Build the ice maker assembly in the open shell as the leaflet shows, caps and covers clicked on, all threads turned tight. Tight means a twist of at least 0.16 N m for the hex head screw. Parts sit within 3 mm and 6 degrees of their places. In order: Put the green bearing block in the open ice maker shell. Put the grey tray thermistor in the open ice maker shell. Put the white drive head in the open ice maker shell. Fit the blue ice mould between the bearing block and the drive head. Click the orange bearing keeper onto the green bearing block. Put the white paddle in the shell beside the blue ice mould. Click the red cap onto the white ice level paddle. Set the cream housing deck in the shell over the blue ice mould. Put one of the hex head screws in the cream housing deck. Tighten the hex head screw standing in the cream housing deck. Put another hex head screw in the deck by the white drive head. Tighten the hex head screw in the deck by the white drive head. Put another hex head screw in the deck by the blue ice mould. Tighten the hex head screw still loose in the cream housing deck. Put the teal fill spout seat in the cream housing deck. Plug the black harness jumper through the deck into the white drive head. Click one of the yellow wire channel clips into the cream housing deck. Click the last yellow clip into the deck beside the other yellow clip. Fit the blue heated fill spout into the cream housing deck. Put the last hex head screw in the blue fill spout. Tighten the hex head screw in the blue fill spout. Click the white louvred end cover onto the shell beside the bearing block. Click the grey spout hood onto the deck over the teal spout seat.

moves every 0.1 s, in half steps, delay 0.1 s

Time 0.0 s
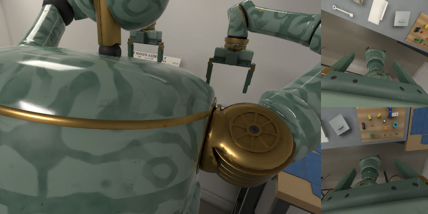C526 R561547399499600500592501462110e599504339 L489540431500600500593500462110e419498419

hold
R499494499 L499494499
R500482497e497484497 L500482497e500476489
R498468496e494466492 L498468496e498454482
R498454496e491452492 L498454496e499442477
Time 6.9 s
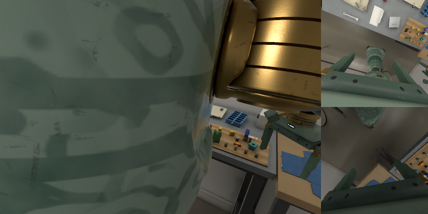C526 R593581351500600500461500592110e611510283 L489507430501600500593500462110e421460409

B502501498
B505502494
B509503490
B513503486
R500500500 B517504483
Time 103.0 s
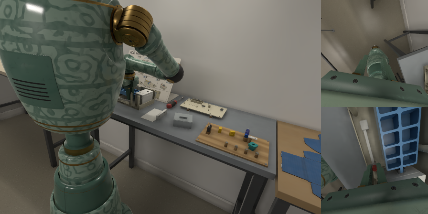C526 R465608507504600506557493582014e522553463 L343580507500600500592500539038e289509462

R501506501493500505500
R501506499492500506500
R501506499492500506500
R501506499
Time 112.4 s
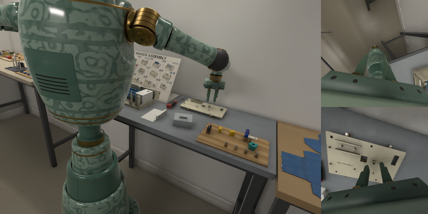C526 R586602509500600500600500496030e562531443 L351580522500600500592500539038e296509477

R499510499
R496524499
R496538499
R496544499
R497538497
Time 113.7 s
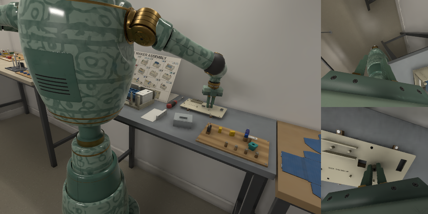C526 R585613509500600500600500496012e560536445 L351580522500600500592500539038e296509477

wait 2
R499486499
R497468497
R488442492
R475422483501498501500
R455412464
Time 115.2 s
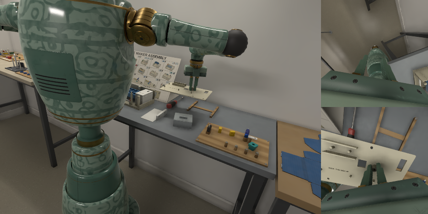C526 R545580489501600501600499502012e567514422 L351580522500600500592500539038e296509477

R370482514500494503500
R371488528500494503500
R373492540499494501500
R379496551499494501500
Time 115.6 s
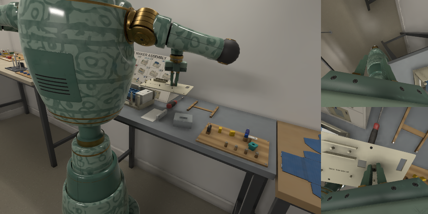C526 R516577494501600500600499506012e564527441 L351580522500600500592500539038e296509477

R382500560500494503500
R386504564501496501500
R389506569501496501500
R394510573501494501500
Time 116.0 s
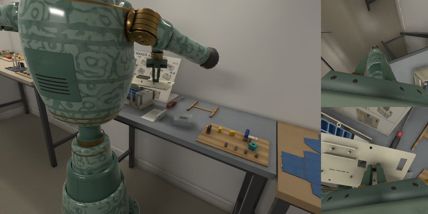C526 R495577505501600500600499509012e551534468 L351580522500600500592500539038e296509477

R397514576501494501500
R404518575501496501500e411526578
R413522567501496501500e412530560
R430524555
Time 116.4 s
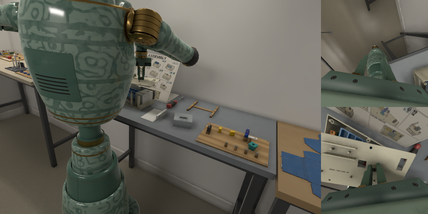C526 R474581521501600500599499513012e533539486 L351580522500600500592500539038e296509477

R448524542
R467522527500498503500
R485518513
R497510506
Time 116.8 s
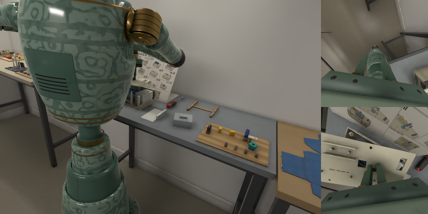C526 R464586529501600500599499515012e523542490 L351580522500600500592500539038e296509477

hold
hold
hold
B499501495
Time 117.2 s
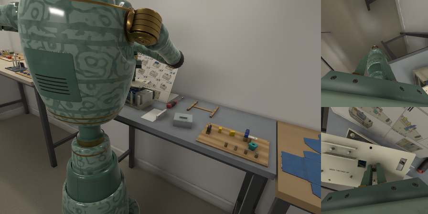C526 R464586529500600500599500515012e523542490 L351580522500600500592500539038e296509477

B497505482
B494510464
R499498499501500501500 B492515448
B490517439
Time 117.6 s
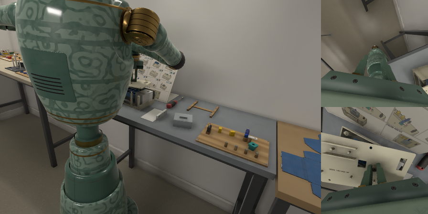C526 R469587524500600500600500506012e524542480 L355580527500600500595500530038e296509488

B490517438
B491515445
B493512458
B496506477
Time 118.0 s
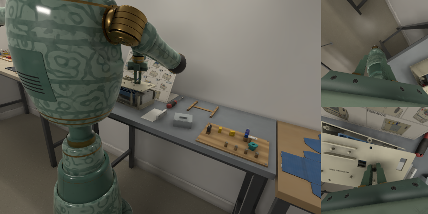C526 R475587515500600501599500490012e523542462 L363580536500600500599500515038e299509506

hold
hold
hold
hold
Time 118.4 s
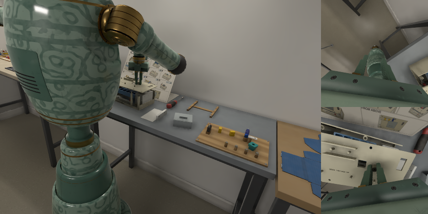C526 R476587514500600501599500489012e523542461 L364580537500600500599500513038e300509508

hold
hold
hold
hold
hold
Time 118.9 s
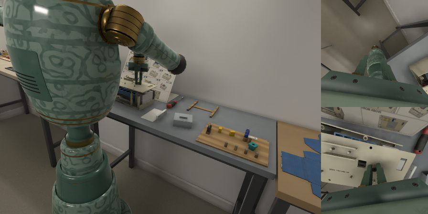C526 R475587514500600501599500489012e523542461 L364580537500600500599500513038e300509508

hold
R503492503
R507486510
R517490526
R524498539499502501500
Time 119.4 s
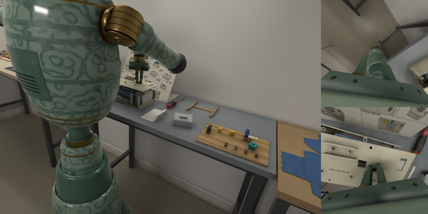C526 R477585517500600501599500489012e523541462 L364580536500600500599500513038e300509508

R524512539
R520524529
R510524515
R503516506501500499500
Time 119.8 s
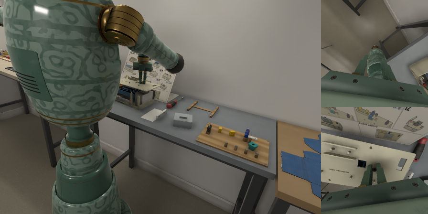C526 R481589523499600500599501488012e520543463 L364580537500600500599500513038e300509508

R500508500
R500502500
hold
hold
hold
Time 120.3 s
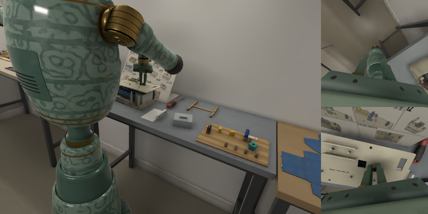C526 R481590524500600500599500488012e520543463 L364580537500600500599500513038e300509508

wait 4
R490500496
R480502492499502501500
R470502491499504501500
R467502491501504501500e486510503
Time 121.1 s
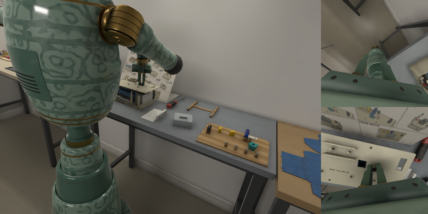C526 R478591523500600499599500486012e519544464 L364580537500600500599500513038e300509508

R469506493501504501500
R474510493
R484512494
R493512496
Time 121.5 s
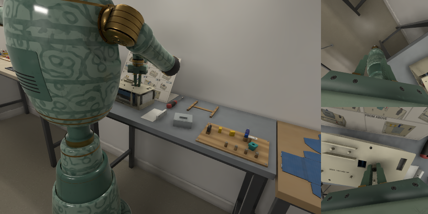C526 R473593521499600500599501484012e516546464 L364580537500600500599500513038e300509508

R499508499
hold
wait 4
R499496499
hold
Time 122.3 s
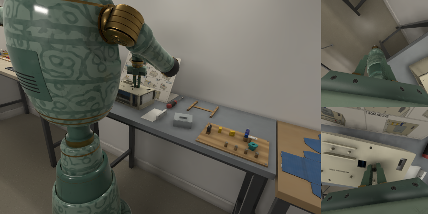C526 R472594521499600500599501484012e516547464 L364580537500600500599500513038e300509508

hold
hold
R499504499
R499510499500500500510
hold
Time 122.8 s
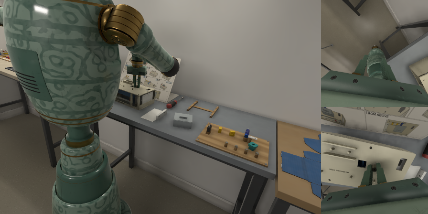C526 R472595521499600500599501484012e515547464 L364580537500600500599500513038e300509508

hold
R501500499
R501498499
R501486499
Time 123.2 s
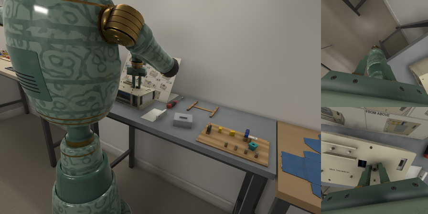C526 R472595521499600500599501484022e515547464 L364580537500600500599500513038e300509508

R504472496
R519462482500496500500
R541458462500492500500
R565466435500488500500e569486444
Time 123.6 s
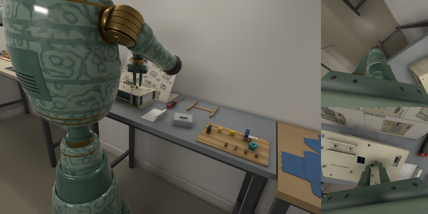C526 R476588517499600500599501487022e521543462 L364580537500600500599500513038e300509508

R585478417500486500500e576494418
R593492409497484500500e577496399
R594496407497484500500e568492391
R594500404497482500500e559492383
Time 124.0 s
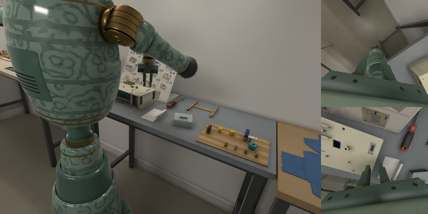C526 R497585497499600500600501499022e537542442 L364580537500600500599500513038e300509508

R594502404499482501500e550488375
R594504404500482500500e540482371
R595506406499484499500e530474370
R595508406499484499500
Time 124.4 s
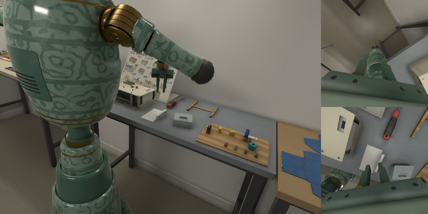C526 R516586478499600500599501512022e545538415 L364580536500600500599500513038e300509508

R594508407499484499500
R594510407499482499500
R593512406500482500500
R593512406500482500500
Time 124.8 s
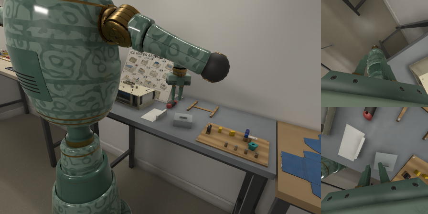C526 R535588459499600501597500524022e547525390 L364580536500600500599500513038e300509508

R594514407499484499500
R593516409499484499500
R591518407500482500500
R590520409500482500500
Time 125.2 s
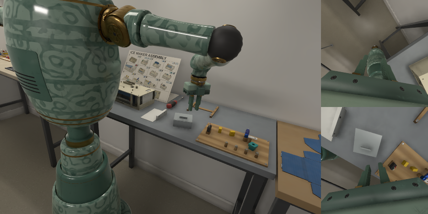C526 R552591442500600500594500534022e544506377 L364580536500600500599500513038e300509508

R587522412500484500500
R582524418500484500500
R574526426500486500500
R564528437499488499500
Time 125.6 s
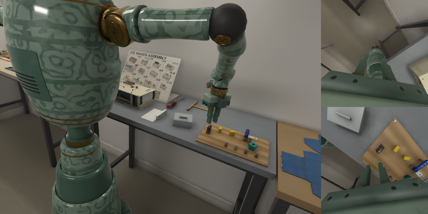C526 R570596425499600500590500544022e543498374 L364580536500600500599500513038e300509508

R554530444499488499500
R545534454500490500500
R534536463500492500500
R520530478
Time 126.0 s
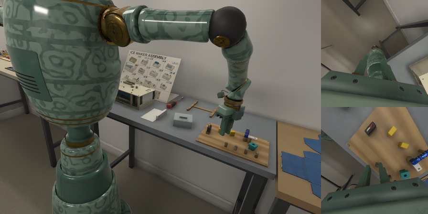C526 R580603415499600500586501550022e543501375 L364580536500600500599500513038e300509508

R510524490
hold
R500504500
hold
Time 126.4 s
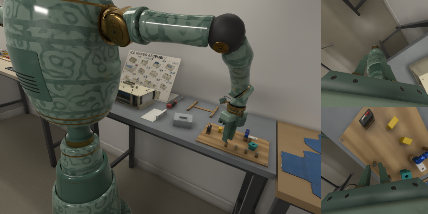C526 R581607414500600500586500551022e544504375 L364580536500600500599500513038e300509508

hold
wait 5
R500506500501500499500
R500514497
R500516497
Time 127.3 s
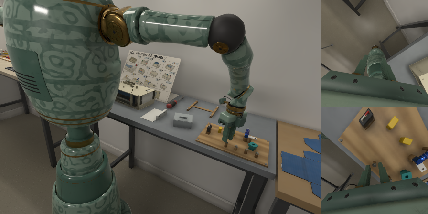C526 R581608414500600500586499551022e544505375 L364580536500600500599500513038e300509508

R500514497
hold
hold
hold
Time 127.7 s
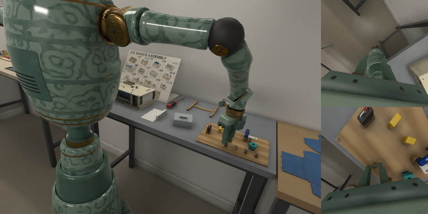C526 R581610413500600500586499551022e544506376 L364580536500600500599500513038e300509508

R500500500501500499488
hold
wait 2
R500502500
R500506500
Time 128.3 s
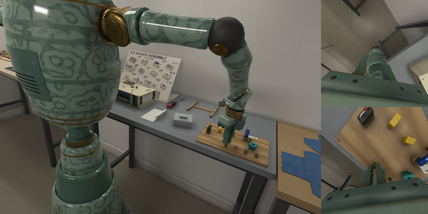C526 R581610413501600501586499551010e544506376 L364580536500600500599500513038e300509508

R499508501500500500489
hold
hold
hold
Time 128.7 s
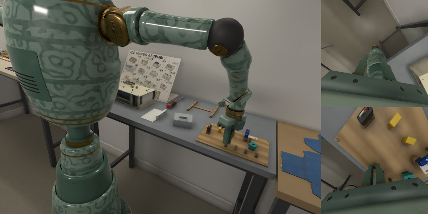C526 R581611413501600501586498551009e544506376 L364580536500600500599500513038e300509508

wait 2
R499492499
R496476502
R488450510500492500500
R470434524500480500500
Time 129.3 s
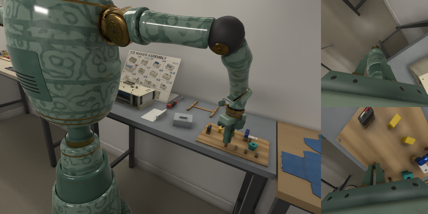C526 R580606414501600501585498552009e543502375 L364580536500600500599500513038e300509508

R439436545499462501500
R415450566499446501500
R401462577499436501500
R397470579501432501500
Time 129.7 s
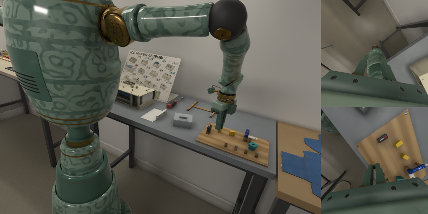C526 R567596424501600500567499575009e542495374 L364580536500600500599500513038e300509508

R393476581501430501500
R393478581500430503500
R393482581499430501500
R394484582500430500500
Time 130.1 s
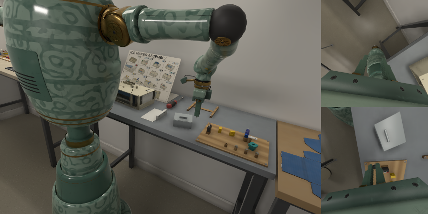C526 R542590443501600500516500599009e544505377 L364580536500600500599500513038e300509508

R391486582501432501500e514614556
R391486582501432501500e509616579
R391488582500430500500
R393490581500430500500
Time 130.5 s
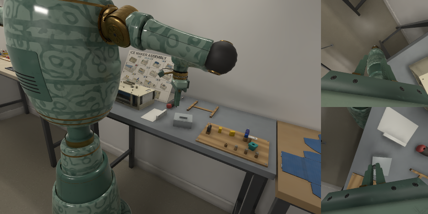C526 R522588457500600501473500596009e546529392 L364580536500600500599500513038e300509508

R393492581500430500500
R393492581500430500500
R393492581500430500500
R393494581500430500500
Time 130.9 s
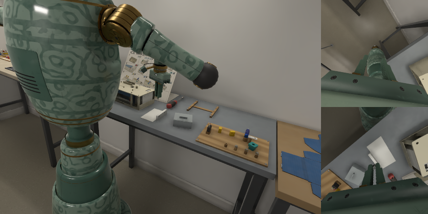C526 R500586474500600500429500571009e542544421 L364580536500600500599500513038e300509508

R391494579501432501500e442534634
R391496579501432501500e428530625
R391498579501430501500e418524615
R391498579501430501500e411516605
